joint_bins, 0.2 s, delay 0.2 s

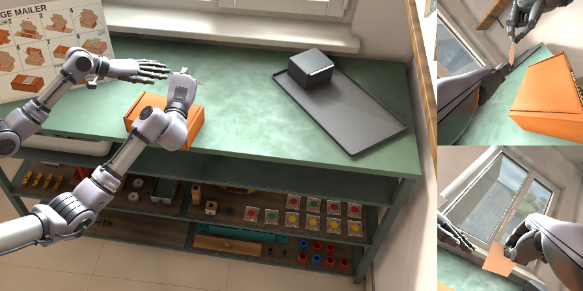R joints 45 -8 69 59 -36 -51, 787 -35 995, 66 55 -52, 46 25 85, 0, tips 15 42 124, 21 52 125, 5 55 124, -12 43 56, -28 40 50. L joints 45 -6 70 25 -64 -30, 741 119 891, 30 -22 -93, -79 49 -37, 28, tips 56 -104 74, 30 -140 101, 5 -153 103, -20 -144 98, -44 -122 85. Torso joints 357. Base. Camera 167 -834 1866, 45 47 -76, 71 -71 -2

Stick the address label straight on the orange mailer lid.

128 128 128 128 128 128 0 128 128 128 128 128 128 128 128 128 128 128 128 128 128 128 128 128 128 128 128 128 74 128 128 128 128 128 128 128 128 128 128 128 128 128 128 128 128 115 150 123
